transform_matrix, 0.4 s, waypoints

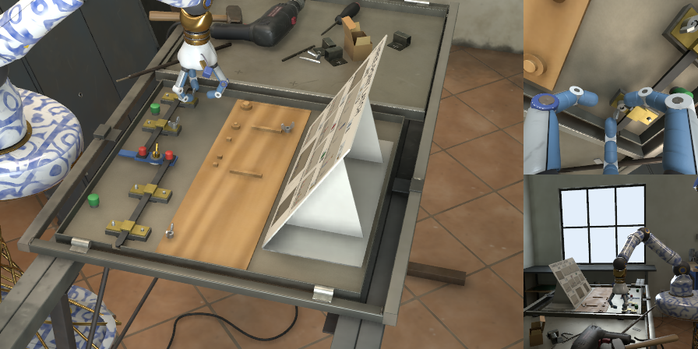R 432 285 927, -1 0 -100, -100 -5 1, 41, tips 0 -28 132, 24 14 133, -25 14 133. Base. Camera 1014 -1362 2024, -20 77 -61, 97 26 1
matrix: 0.054 -0.999 -0.007 0.432 -0.999 -0.054 0.001 0.285 -0.001 0.007 -1.000 0.927; gripper: 0.041; thumb: 0.000 -0.028 0.132; index: 0.024 0.014 0.133; middle: -0.025 0.014 0.133
base: 0.000 0.000 0.000

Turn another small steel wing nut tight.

matrix: 0.053 -0.999 -0.003 0.404 -0.999 -0.053 0.002 0.275 -0.002 0.003 -1.000 0.926; gripper: 0.040; index: 0.024 0.014 0.132
